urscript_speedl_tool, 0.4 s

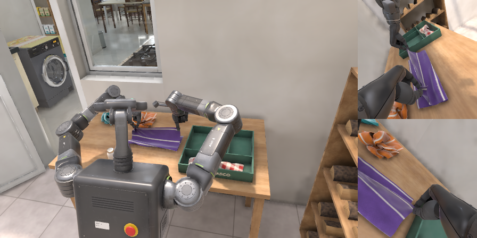R -51 752 1102, 1 99 -16, 16 16 97, 0, tips 13 41 125, 17 50 125, 7 45 63, -10 43 56, -22 41 51. L -292 753 1147, -1 100 -8, -99 0 15, 0, tips 16 -40 123, 17 -54 124, 7 -45 63, -10 -43 56, -22 -42 51. Base. Camera 1605, -3 53 85, 100 6 0

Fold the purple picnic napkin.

speedl(in_tool([-0.008, 0.069, 0.050, 0.11, -0.07, 0.02]), a=5) # right
rq_move(255) # right
set_thumb([0.000, 0.000, 0.000]) # right
set_index([0.000, 0.000, 0.000]) # right
set_middle([0.000, 0.000, 0.000]) # right
set_ring([0.000, 0.000, 0.000]) # right
set_little([0.000, 0.000, 0.000]) # right
speedl(in_tool([-0.063, -0.009, 0.053, 0.00, 0.05, 0.04]), a=5) # left
rq_move(255) # left
set_thumb([0.000, 0.000, 0.000]) # left
set_index([0.000, 0.000, 0.000]) # left
set_middle([0.000, 0.000, 0.000]) # left
set_ring([0.000, 0.000, 0.000]) # left
set_little([0.000, 0.000, 0.000]) # left
set_base([0.000, 0.000, 0.000])
